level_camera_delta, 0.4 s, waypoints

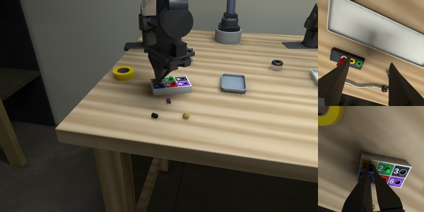R -3 296 611, 0 100 0, 84 0 54, 9. L 549 219 586, -5 100 -7, 100 5 -5, 75. Camera 331, -1 54 84, 100 1 0

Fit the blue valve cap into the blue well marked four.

R501486496500500500497 L500500500
